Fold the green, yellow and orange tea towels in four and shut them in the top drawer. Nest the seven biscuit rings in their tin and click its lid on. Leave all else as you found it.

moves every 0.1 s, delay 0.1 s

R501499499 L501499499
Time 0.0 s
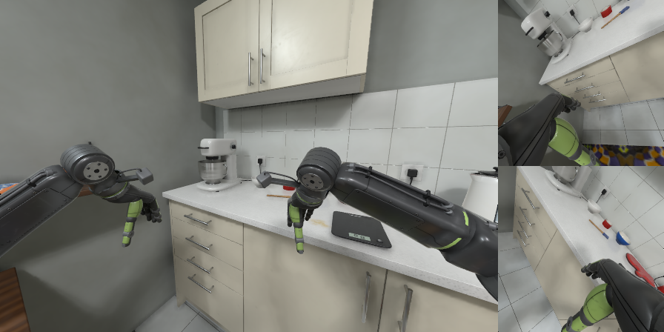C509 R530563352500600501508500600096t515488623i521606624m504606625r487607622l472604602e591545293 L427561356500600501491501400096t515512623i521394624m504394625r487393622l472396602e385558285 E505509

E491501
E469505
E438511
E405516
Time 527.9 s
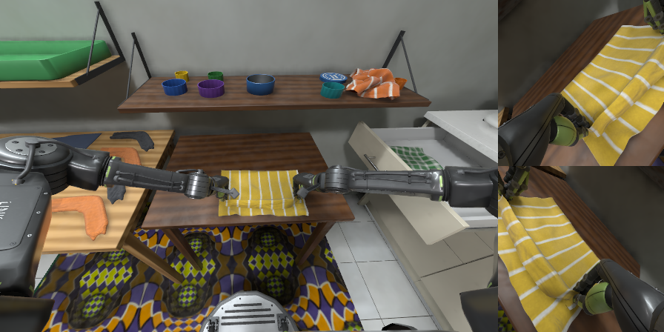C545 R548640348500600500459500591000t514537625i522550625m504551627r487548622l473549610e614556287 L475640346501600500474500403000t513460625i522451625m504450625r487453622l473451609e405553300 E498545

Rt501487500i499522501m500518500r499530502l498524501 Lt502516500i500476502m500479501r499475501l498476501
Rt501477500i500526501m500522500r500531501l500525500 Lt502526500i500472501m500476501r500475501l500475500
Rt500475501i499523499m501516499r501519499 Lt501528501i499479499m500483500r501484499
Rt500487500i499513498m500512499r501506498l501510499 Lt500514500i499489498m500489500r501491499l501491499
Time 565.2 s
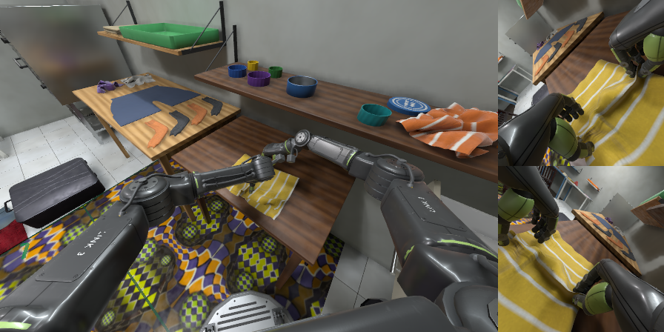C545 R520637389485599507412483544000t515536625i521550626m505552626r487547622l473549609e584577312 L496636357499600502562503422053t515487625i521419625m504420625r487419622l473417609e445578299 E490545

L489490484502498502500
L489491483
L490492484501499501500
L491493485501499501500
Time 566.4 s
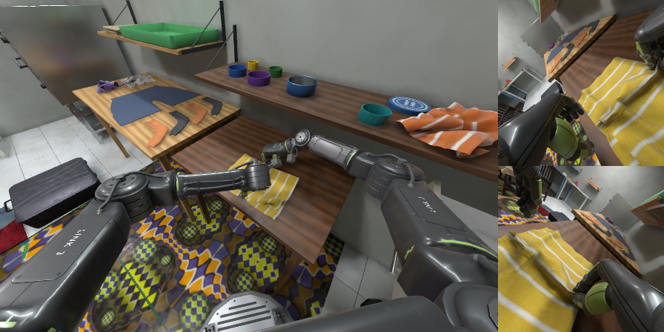C545 R520637389485599507412483544000t515536625i521550626m505552626r487547622l473549609e584576312 L489629346494600507565509424053t515487625i521419625m504420625r487419622l473417609e435576299 E490545

R500498498501498500500 L502504502499496499500m500498500l500498500
R500499499500498500500 L502505503499495498500
R499499499500498500500 L502506503499495498500
R499498499500498500500 L501507503498494498500
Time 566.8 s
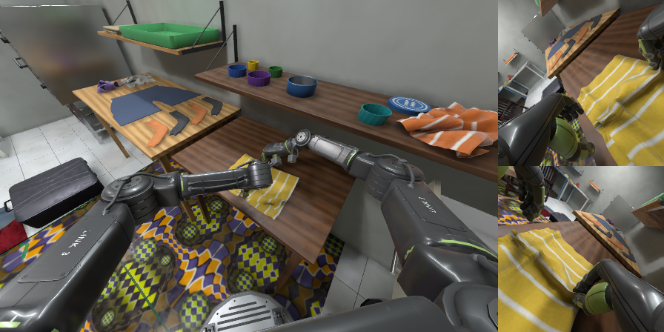C545 R520637389484598508411483542000t515536625i521550626m505552626r487547622l473549609e584577312 L490631347496600505569506428057t515489625i521417625m504418625r487417622l473415609e437577299 E490545

R499498499500498500500 L502507503498494498500
R499498499500498500500 L502508503498494498500
R499499498500498500500 L502510503499496499500
R499498499500498500500 L502511503499497499500
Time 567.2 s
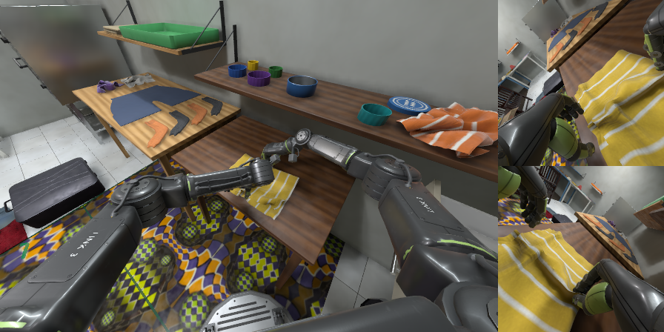C545 R520637389484598507410483539000t515536625i521550626m505552626r487547622l473549609e583577312 L491635349498600501575502434057t515489625i521417625m504417625r487417622l473415609e441579298 E490545

L501511501
L500508500500499499500
R500499498 L499504500
hold
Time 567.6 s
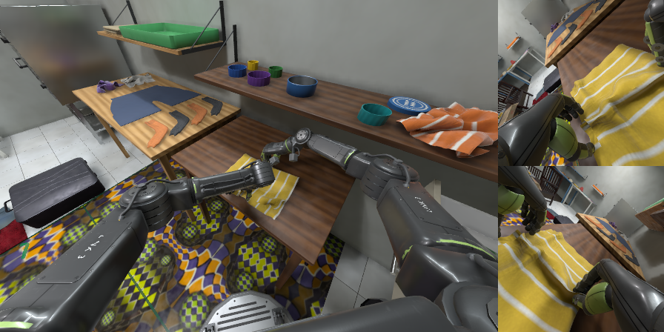C545 R520637389484598507409482538000t515536625i521550626m505552626r487547622l473549609e582577312 L492640350499600500577500436057t515489625i521417625m504417625r487417622l473415609e444582297 E490545

hold
hold
L500500500
R499498499 L501501500
L501501500
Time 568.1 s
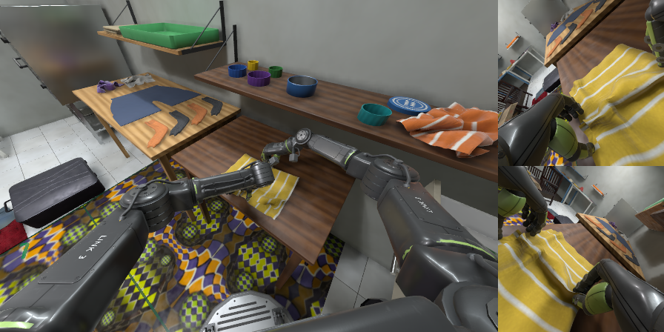C545 R520637389484598507409482538000t515536625i521550626m505552626r487547622l473549609e582577312 L492640351500600500577500437057t515489625i521417625m504417625r487417622l473415609e444582297 E490545

hold
hold
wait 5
L498499498
L498501498
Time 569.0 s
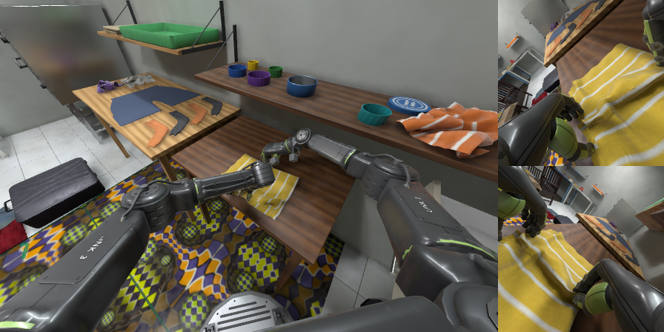C545 R520637389484598507409482538000t515536625i521550626m505552626r487547622l473549609e582577312 L492641351500600500577500436057t515489625i521417625m504417625r487417622l473415609e445582297 E490545

L499502499
L500503499
L500502499
L500503499
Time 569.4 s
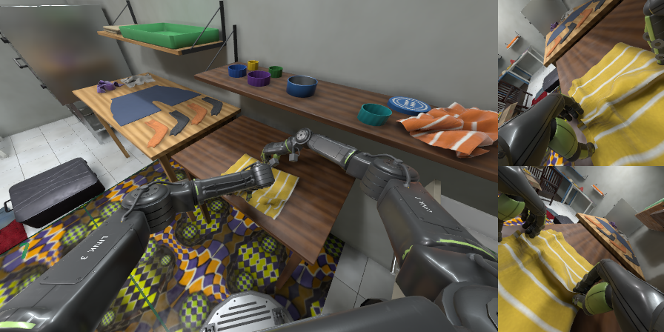C545 R520637389484598507409482538000t515536625i521550626m505552626r487547622l473549609e582577312 L492642351500600500577500437057t515489625i521417625m504417625r487417622l473415609e445583297 E490545

hold
hold
L499503499499500499500i501500501
L499502499
hold
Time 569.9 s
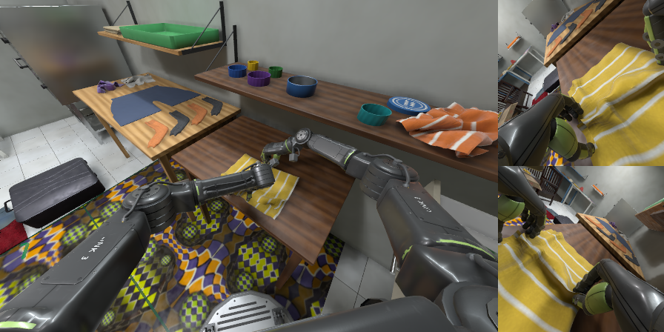C545 R520637389484598507409482538000t515536625i521550626m505552626r487547622l473549609e582577313 L492642351499600501577501437057t514489625i520417625m504417625r487417622l473415609e445583297 E490545

hold
Lt501496500i501505500m500505500r500505500l500506500
hold
Lt500496500m500505500r500505500l500506500
L500502498t500496500i500505500m500505500r500505500l500506500
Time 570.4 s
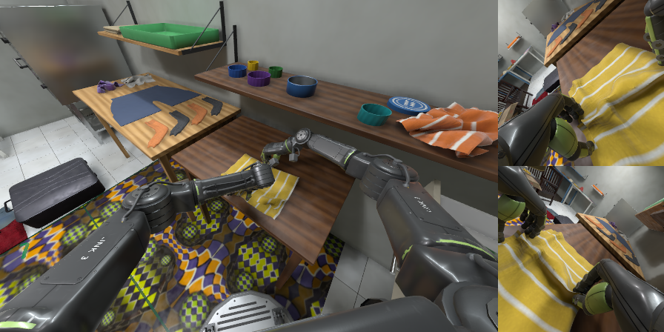C545 R520637389484598507409482538000t515536625i521550626m505552626r487547622l473549609e582577313 L492642351499600501578501437051t515486625i521419625m504422625r487421622l473420609e445583297 E490545

Lt500496500i500505500m500505500r500505500l500506500
Lt500496500m500505500r500505500l500506500
Lt500495500i500505500m500505500r500505500l500505500
Lt500495500i500505500m500505500r500505500l500505500
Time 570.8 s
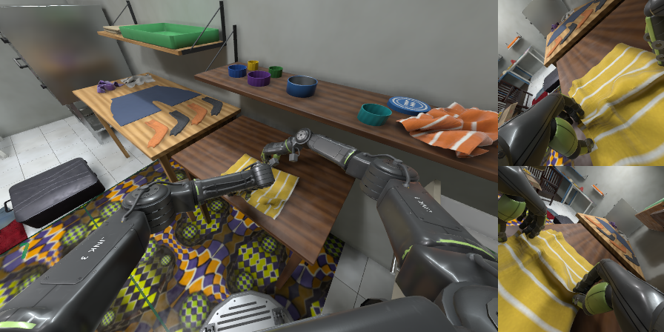C545 R520637389484598507409482538000t515536625i521550626m505552626r487547622l473549609e582577313 L492642351499600501578501437043t515482625i521421625m504428625r487427622l472428609e445583297 E490545

Lt500495500i500505500m500505500r500505500l500505500
Lt500495500i500505500m500505500r500505500l500505500
Lt500495500i500505500m500505500r500505500l500505500
Lt500494500i500505500m500505500r500505500l500505500
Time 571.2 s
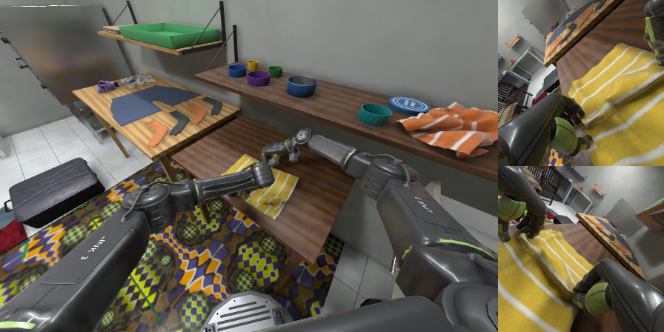C545 R520637389484598507409482538000t515536625i521550626m505552626r487547622l473549609e582577313 L492642351499600501577501437032t515476625i521423626m504434625r487434622l472434609e445583297 E490545

Lt500494500i500506500m500505500r500505500l500505500
Lt500494500m500505500r500505500l500505500
Lt500494500i500506500m500505500r500505500l500505500
Lt500494500i500506500m500505500r500505500l500505500
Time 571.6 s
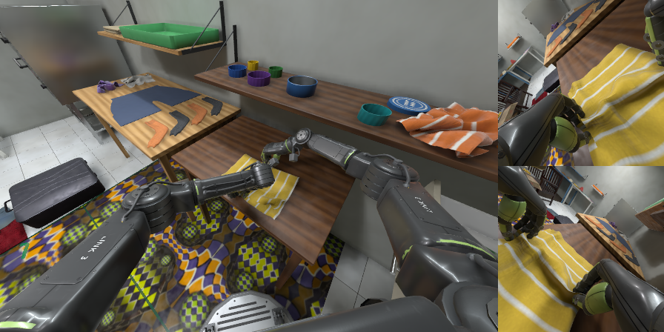C545 R520637389484598507409482538000t515536625i521550626m505552626r487547622l473549609e582577313 L492642351499600501577501437022t515469625i521426626m504440625r487439622l472440609e445583297 E490545

Lt500494500i500506500m500505500r500505500l501505500
Lt500494500i500507500m500505500r500505500l501505500
Lt500494500i500507500m500506500r500505500l500505500
L500502498t500493499i500507499m500506499r500505500l500505500
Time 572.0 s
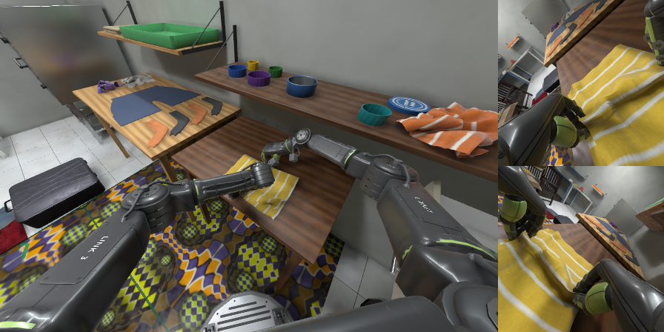C545 R520637389484598507409482538000t515536625i521550626m505552626r487547622l473549609e582577313 L492642351500600501577501437009t515462625i521432626m504446626r487446622l473447609e445583297 E490545

Lt499492499i500508499m500506499r500506500
Lm500505499
Lt499498499i500506500m500501500
Li500506500
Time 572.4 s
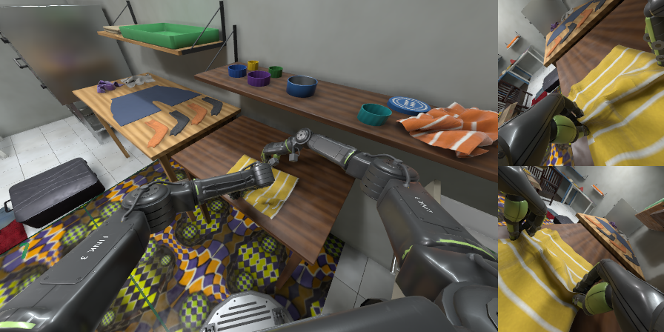C545 R520637389484598507409482538000t515536625i521550626m505552626r487547622l473549609e582577313 L492642351500600500577500437002t515460626i521438626m503449626r487453622l472451609e445583297 E490545

Li500507500
Li500508499
Lt500497499
Lt501485495i500508497m501506498
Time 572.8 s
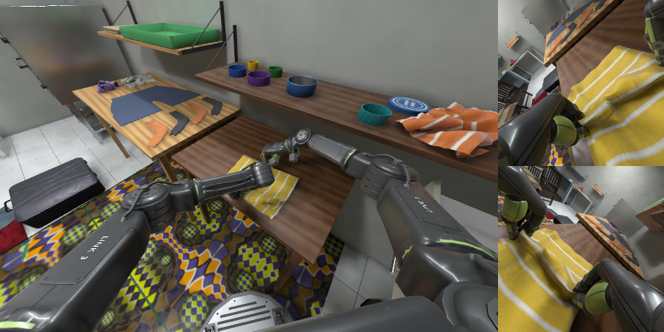C545 R520637389484598507409482538000t515536625i521550626m505552626r487547622l473549609e582577313 L492641351500600500577500437001t515462625i521443626m504449626r487453622l472451609e445583297 E490545

Lt503472488i499513494m501509495
Lt504464482i499518492m501511494
hold
hold
hold
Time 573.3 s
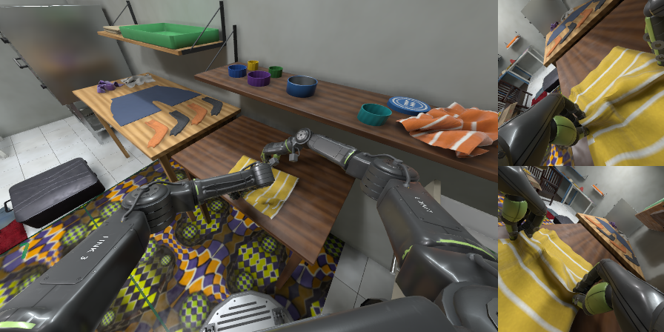C545 R520637389484598507409482538000t515536625i521550626m505552626r487547622l473549609e582577313 L492642351500600500577500437000t515460625i524444626m503449626r487453622l472451609e445583297 E490545

L499502498i495516493
hold
L499503498
Li497517492
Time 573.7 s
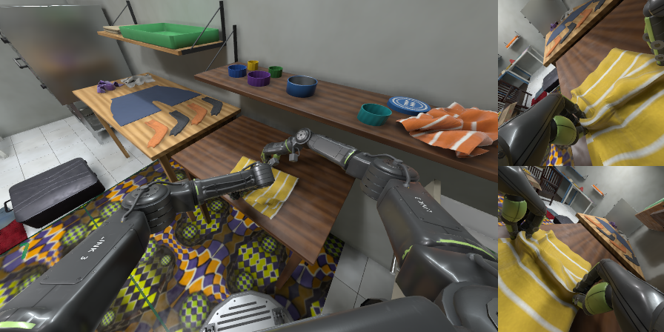C545 R520637389484598507409482538000t515536625i521550626m505552626r487547622l473549609e582577312 L492642351500600500577500437000t514458624i522445625m503449626r487453622l472451609e445583297 E490545

hold
L498502498
hold
L498503498
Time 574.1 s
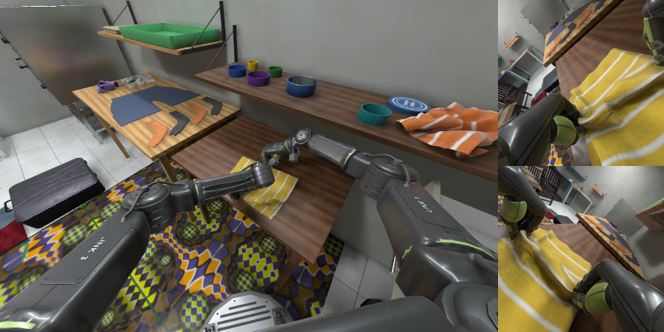C545 R520637389484598507409482538000t515536625i521550626m505552626r487547622l473549609e582577313 L492642351500600500577500437000t513457624i517444625m503450626r487453622l472451609e445583297 E490545

hold
hold
L498502498
hold
hold
L498503498
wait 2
R499498498 L498501498500500501500
R498497498 L497499497501501502500
R498496497 L497497496502501503500
R498495496 L497494496503501504500
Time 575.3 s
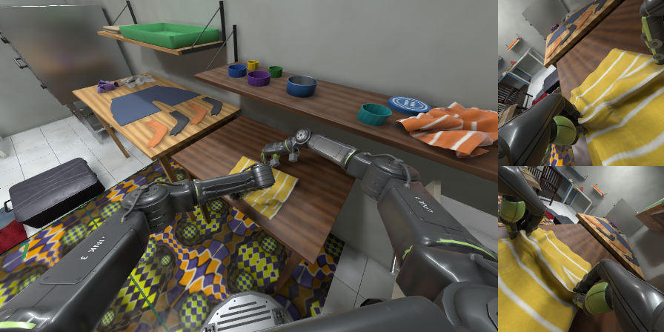C545 R520636388484598507409482538000t515536625i521550626m505552626r487547622l473549609e582577312 L492642351499600501577502436000t513457624i517444625m503450626r487453622l472451609e444583297 E490545

R497494496500501500500 L498491495504502504500
R496494495500502500500e503493501 L498490495504502505500
R497494495501502500500e505493500 L497491495504502505500
R497494495501501501500 L497491495504502505500
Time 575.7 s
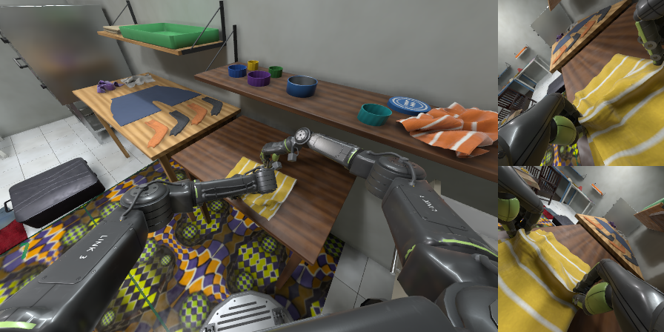C545 R519635387484598507410482539000t515536625i521550626m505552626r487547622l473549609e584576312 L491639349491599507575511434000t513457624i517444625m503450626r487453622l472451609e444582297 E490545

R496493494501501502500 L496491495504503505500
R496492493501502503500 L495490494505503504500
R496492493502502503500 L495490493504503504500
R496492492503502504500 L494491493504503504500
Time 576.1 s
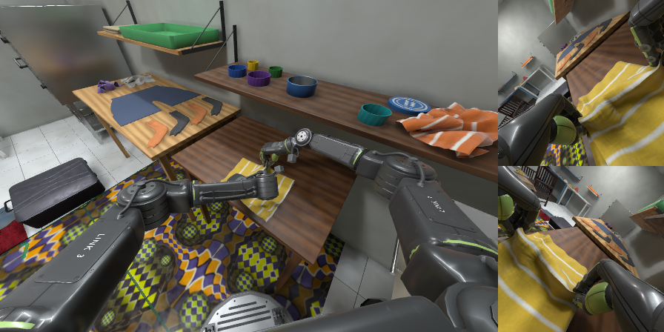C545 R517632385481598509411479541000t515536625i521550626m505552626r487547622l473549609e588574311 L489635347486598514571520433000t513457624i517444625m503450626r487453622l472451609e442581298 E490545

R496492492503502505500 L494491493504503504500
R496491492502502505500 L494491493504503504500
R495492492502502505500 L495491493504503504500
R495493493502502504500 L495492494503503504500
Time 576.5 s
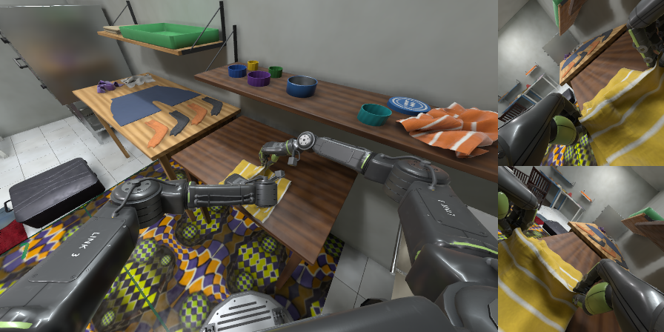C545 R516629383475596513414472543000t515536625i521550626m505552626r487547622l473549609e592574308 L487632345481596520567528431000t513457624i517444625m503450626r487453622l472451609e440579298 E490545

R497494494502502503500 L495493495503503503500
R498494495501501503500 L496495496502502502500
hold
hold
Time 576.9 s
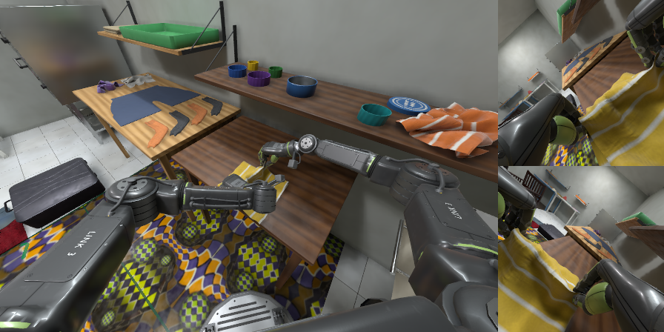C545 R515627381471594516417467544000t515536625i521550626m505552626r487547622l473549609e595574306 L485629344477594525563534430000t513457624i517444625m503450626r487453622l472451609e438578299 E490545

hold
hold
R497495495501502500500 L497494496501502500500
R496491491502504501500 L493490494502504501500
R495487487502505502500 L489485491502506501500
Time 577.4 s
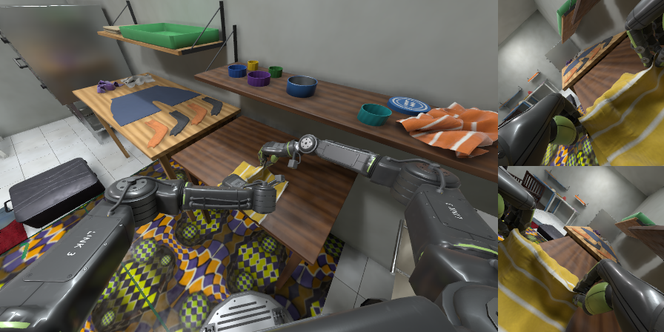C545 R514626380470594517418466545000t515536625i521550626m505552626r487547622l473549609e596574306 L485628343477594525562534429000t513457624i517444625m503450626r487453622l472451609e437578298 E490545

R494485483501507502500 L488483490502507501500
R494484484502507502500 L488482490502507501500
R494485485502506502500 L489484490502507502500
R494487484501506502500 L490484491502507502500
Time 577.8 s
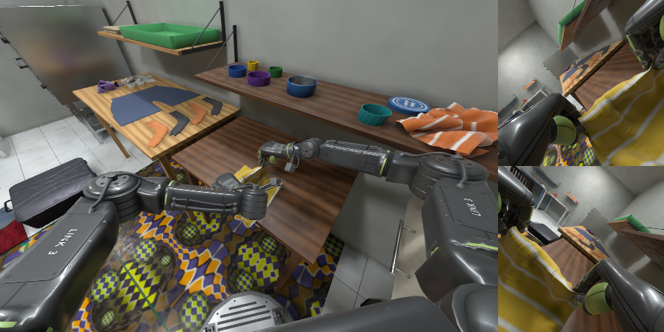C545 R512622375470593521422463551000t515536625i521550626m505552626r487547622l473549609e601566304 L481623340478593530555537425000t513457624i517444625m503450626r487453622l472451609e429574298 E490545

R494484482500507502500 L490481492502508501500
R496481481500509502500 L489478492502509501500
R499478482500510501500 L491477493501510500500
R502477484500511500500 L494477496499510500500
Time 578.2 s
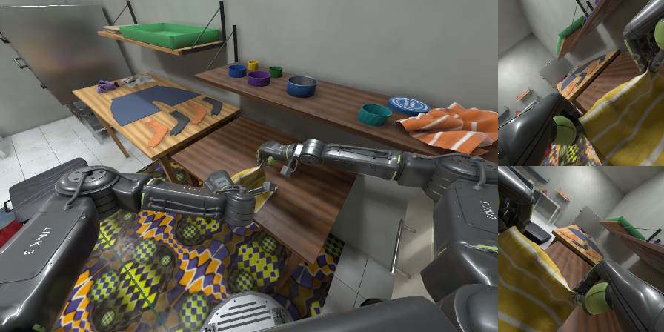C545 R510614367469592526430460559000t515536625i521550626m505553626r487547622l473549609e605566300 L476614337480591536544541420000t513457624i517444625m503450626r487453622l472451609e421568297 E490545

R505476486500511500500 L497477499498510500500
R507477487499510499500 L500477501498510499500e484480496
R507478487498510498500 L501478502498510499500e484481495
R507478488498510498500 L501478502498510499500e484484494
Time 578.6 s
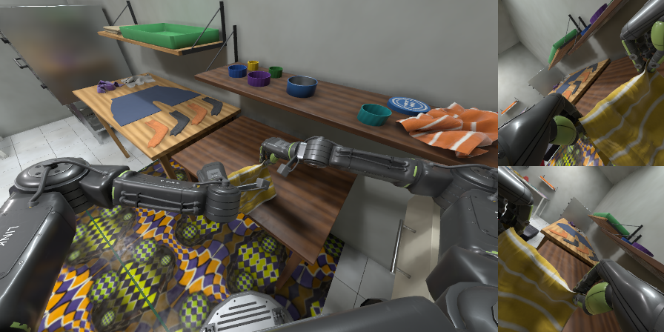C545 R513605362474592530440460569000t515536625i521550626m505553626r487547622l473549609e609567297 L475605336486592537531539413000t513457624i517444625m502449626r487453622l472451609e413561296 E490545

R507477488498509499500 L500478502498510499500e485483494
R508478487498509498500 L500478501498510499500
R508477487497510498500 L501477501497510499500
R507476488498510498500 L501476502497510499500
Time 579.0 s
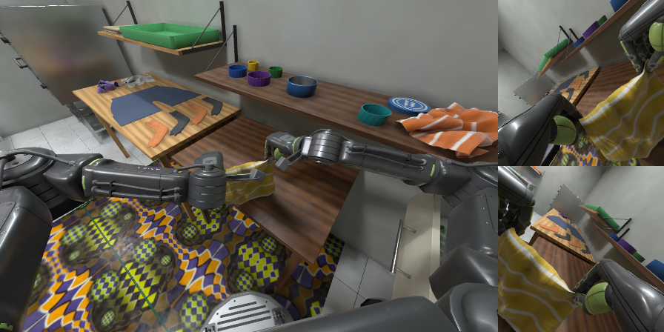C545 R517596356480593530450464579000t514536625i521550626m505553626r487547622l473549609e611564295 L476595337492593535518536408000t513457624i517444625m502449626r487453622l472451609e407553293 E490545

R507480488498509498500 L500479502498509499500
R506482489498508499500 L499482502499508499500
R505485491498506499500 L500485501499507499500
R503489493499504499500 L500488500499505499500
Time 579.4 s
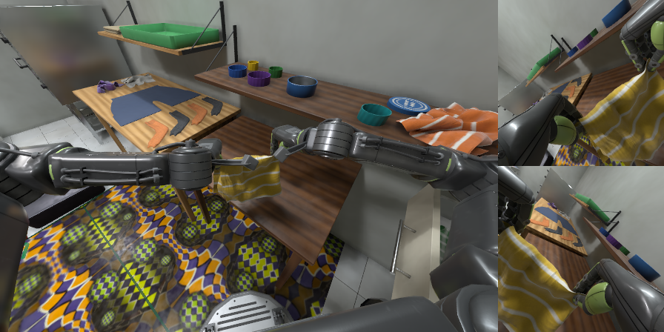C545 R521587352486594530461467586000t514536625i521550626m505553626r487547622l473549609e611560296 L477587338498595532505532406000t513457624i517444625m502449626r487453622l472451609e402549290 E490545

R501493496500502499500
L499497499500501500500
L499499499
hold
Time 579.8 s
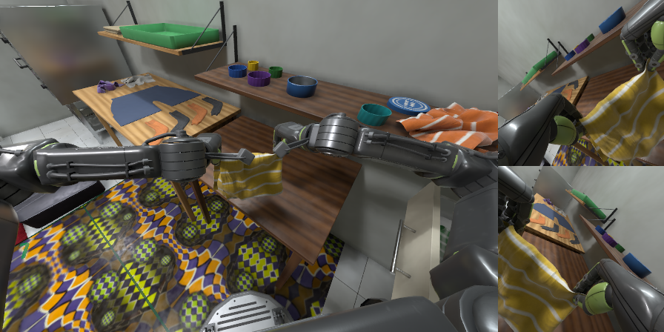C545 R522584350488595529464468588000t514536625i521550626m505553626r487547622l473549609e611559297 L477584339500595531501531405000t513457624i517444625m502449626r487453622l472451609e400548289 E490545

hold
hold
hold
hold
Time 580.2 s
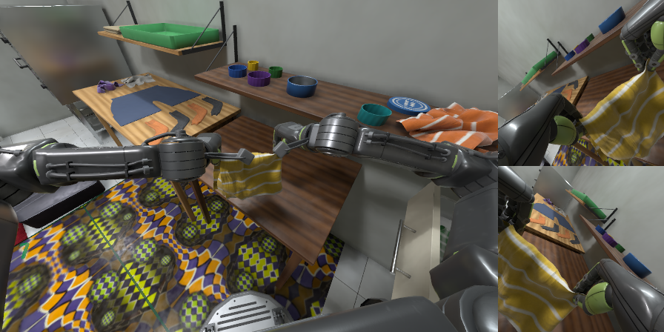C545 R522584350488595529464468588000t514536625i521550626m505553626r487547622l473549609e611559297 L477584339500595531501531405000t513457624i517444625m502449626r487453622l472451609e400548289 E490545

hold
hold
hold
hold
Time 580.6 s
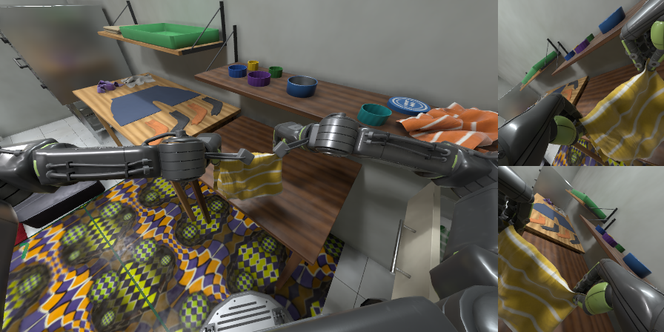C545 R522584350488595529464468588000t514536625i521550626m505553626r487547622l473549609e611559297 L477584339500595531501531405000t513457624i517444625m502449626r487453622l472451609e400548289 E490545

hold
hold
hold
hold
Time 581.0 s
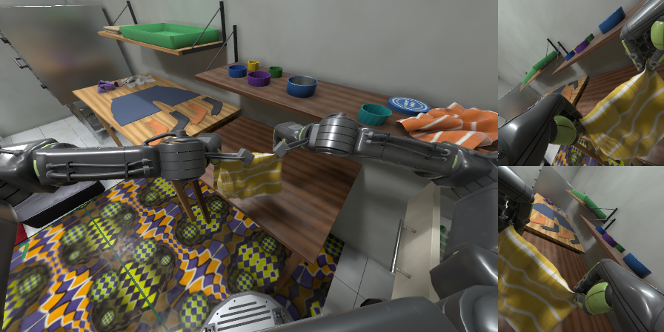C545 R522584350488595529464468588000t514536625i521550626m505553626r487547622l473549609e611559297 L477584339500595531501531405000t513457624i517444625m502449626r487453622l472451609e400548289 E490545

hold
hold
hold
hold
hold
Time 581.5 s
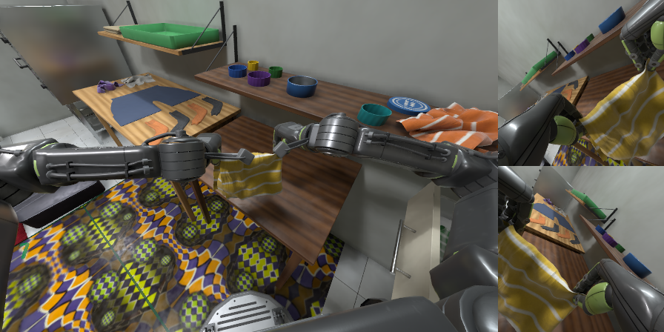C545 R522584350488595529464468588000t514536625i521550626m505553626r487547622l473549609e611559297 L477584339500595531501531405000t513457624i517444625m502449626r487453622l472451609e400548289 E490545

hold
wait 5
R499486498498501499500e497490504 L500487498498500500500
R499474497496501498500 L500475497496500500500
R500468496495500498500 L500469496495500500500
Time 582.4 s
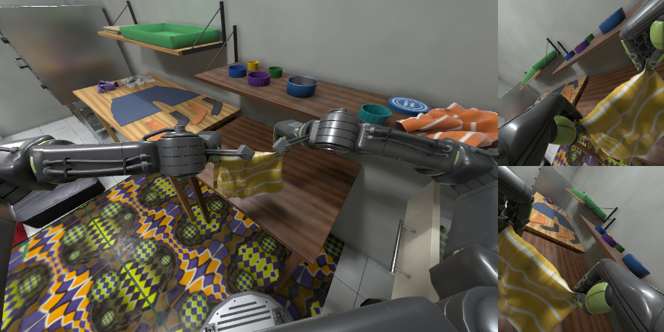C545 R522581350489596528464470589000t514536625i521550626m505553626r487547622l473549609e610558297 L477581338500596529501529404000t513457624i517444625m502449626r487453622l472451609e400547289 E490545

R500469495495500498500 L500469495495500499500e502480497
R500468495496500498500 L500469495495500499500
R499471495496500499500 L500471496496500500500
R499481497497500499500 L500482497
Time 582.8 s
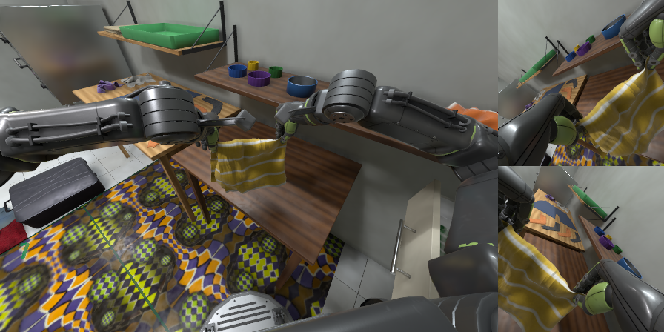C545 R522568348492597521463477590000t514536625i521550626m505553626r487547622l473549609e608551300 L477568337500598522501522402000t513457624i517444625m502449626r487453622l472451609e401538288 E490545

L499494498499500500500
hold
R499499499
hold
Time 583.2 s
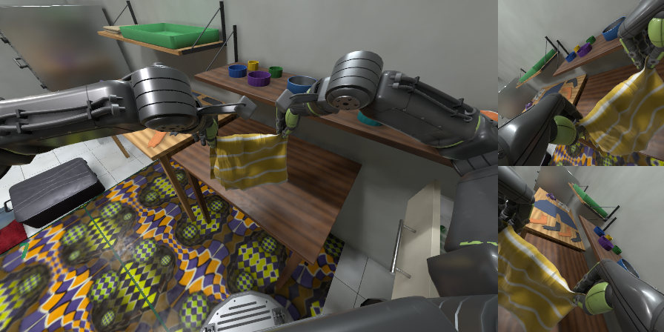C545 R522565348492598519463480591000t514536625i521550626m505553626r487547622l473549609e606549301 L477565336500598521501520402000t513457624i517444625m502449626r487453622l472451609e402536287 E490545

B500500499
B498497494
B496493484
B494489473
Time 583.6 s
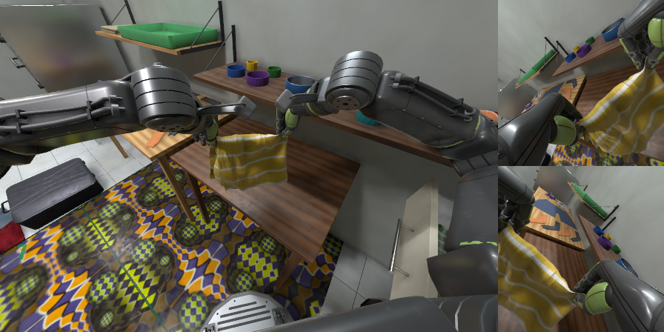C545 R522565348493598519463480591000t514536625i521550626m505553626r487547622l473549609e606549302 L477566336500598521501521402000t513457624i517444625m502449626r487453622l472451609e402536287 E490545

B491485464
L503498499 B488481455
B486478447
B484476439
